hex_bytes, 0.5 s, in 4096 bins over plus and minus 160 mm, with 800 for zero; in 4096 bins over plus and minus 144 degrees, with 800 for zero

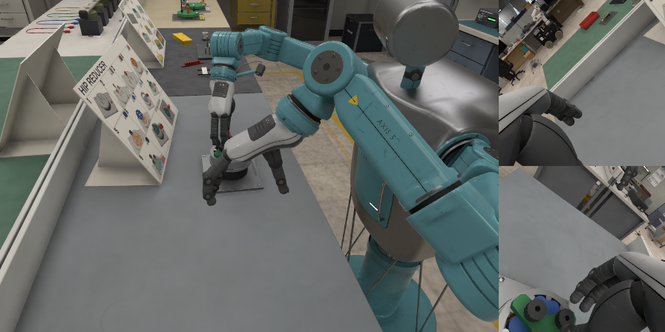R -51 440 731, 0 100 0, -20 0 -98, 26, tips 15 26 125, 24 67 126, 6 67 125. L 9 349 417, -1 100 0, 99 1 17, 96, tips 15 12 123, 21 -106 124, 4 -106 125. Base. Camera 1409, 2 58 81, 100 -3 0

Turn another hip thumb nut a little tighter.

8306E07FB8017FF9CDBA2800800800800800800800800800800800800800800800000800800800800800800800800800800800800
